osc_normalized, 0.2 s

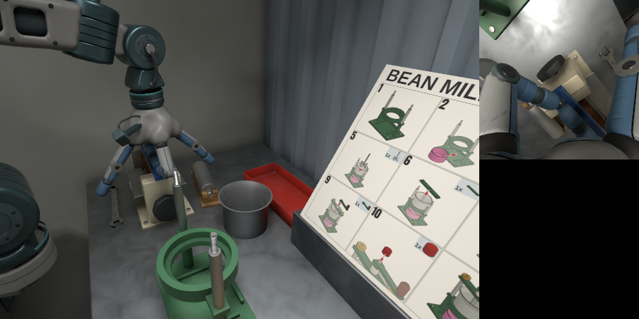R 483 -2 115, 0 0 -100, 0 100 0, 6, tips 0 -12 126, 116 0 145, 0 13 126, -115 0 145. Base. Camera 366 -527 431, 45 75 -48, 85 -52 -2

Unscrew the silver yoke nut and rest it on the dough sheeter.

[0.001, 0.003, 0.001, 0.001, -0.001, 0.658, 0.95, 0.000, -0.008, 0.010, -0.004, 0.000, 0.007, 0.000, 0.020, 0.023, 0.028, 0.000, 0.020, 0.000, 0.000, 0.000]
